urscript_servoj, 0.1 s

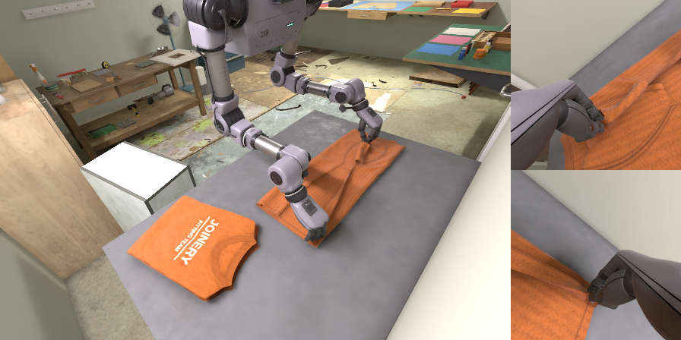R joints -9 -3 98 -3 -52 0, 430 -255 37, 0 0 -100, 100 0 0, 0, tips 12 39 125, 21 51 126, 5 53 127, -11 47 122, -28 49 110. L joints -25 -5 116 -3 -54 -3, 333 252 66, 0 0 -100, -100 0 0, 0, tips 15 -37 124, 21 -50 126, 5 -48 126, -11 -47 122, -28 -48 109. Torso joints 610. Base. Camera 683 -672 696, -59 49 -64, 70 71 -10
servoj([-0.1535, -0.0515, 1.7081, -0.0520, -0.9083, -0.0051]) # right
rq_move(255) # right
set_thumb([0.012, 0.039, 0.125]) # right
set_index([0.021, 0.051, 0.126]) # right
set_middle([0.005, 0.053, 0.127]) # right
set_ring([-0.011, 0.047, 0.122]) # right
set_little([-0.028, 0.049, 0.110]) # right
servoj([-0.4387, -0.0787, 2.0260, -0.0438, -0.9431, -0.0464]) # left
rq_move(255) # left
set_thumb([0.015, -0.037, 0.124]) # left
set_index([0.021, -0.050, 0.126]) # left
set_middle([0.005, -0.048, 0.126]) # left
set_ring([-0.011, -0.047, 0.122]) # left
set_little([-0.028, -0.048, 0.109]) # left
set_torso([0.610])
set_base([0.000, 0.000, 0.0000])

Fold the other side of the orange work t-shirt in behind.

servoj([-0.1608, -0.0506, 1.7052, -0.0517, -0.8981, -0.0049]) # right
set_thumb([0.023, 0.087, 0.095]) # right
set_index([0.019, 0.023, 0.110]) # right
set_middle([0.005, 0.037, 0.118]) # right
set_ring([-0.010, 0.048, 0.122]) # right
set_little([-0.029, 0.049, 0.110]) # right
servoj([-0.4704, -0.0746, 1.9965, -0.0412, -0.8824, -0.0439]) # left
set_thumb([0.022, -0.082, 0.096]) # left
set_index([0.019, -0.023, 0.110]) # left
set_middle([0.005, -0.033, 0.117]) # left
set_little([-0.028, -0.049, 0.109]) # left
